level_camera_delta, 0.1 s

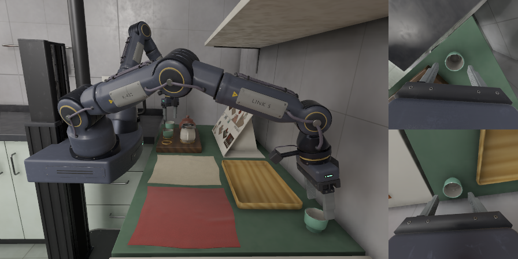R 320 313 474, 27 96 -1, 3 0 100, 72. L -141 312 1358, 0 100 -1, 66 1 75, 72. Base. Camera 386, 1 27 96, 100 -4 0

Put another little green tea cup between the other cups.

R500500500500500500500 L499502505501500500500 B500500500
